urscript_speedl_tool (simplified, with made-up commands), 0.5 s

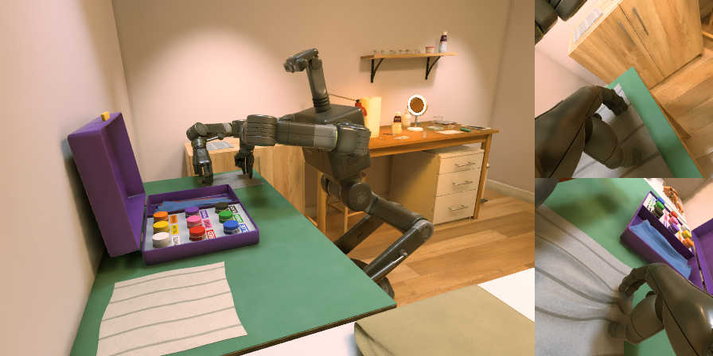R -274 419 1297, 1 100 -2, 31 -3 -95, 50, tips 15 15 125, 24 79 125, 6 79 125, -10 40 66, -22 40 59. L -105 421 1379, -1 100 2, 31 2 -95, 64, tips 15 -7 124, 23 -86 125, 6 -86 125, -9 -40 66, -21 -39 59. Base. Camera 440, -1 31 95, 100 4 0

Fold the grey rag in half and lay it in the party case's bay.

right: speedl(in_tool([0.000, 0.000, 0.015, 0.00, 0.00, 0.00]), a=5)
right: rq_move(124)
right: set_thumb([0.000, 0.000, 0.000])
right: set_index([0.000, 0.000, 0.000])
right: set_middle([0.000, 0.000, 0.000])
right: set_ring([0.000, 0.000, 0.000])
right: set_little([0.000, 0.000, 0.000])
left: speedl(in_tool([0.001, -0.001, 0.011, 0.00, 0.00, 0.00]), a=5)
left: rq_move(85)
left: set_thumb([0.000, 0.000, 0.000])
left: set_index([0.000, 0.000, 0.000])
left: set_middle([0.000, 0.000, 0.000])
left: set_ring([0.000, 0.000, 0.000])
left: set_little([0.000, 0.000, 0.000])
set_base([0.000, 0.000, 0.000])
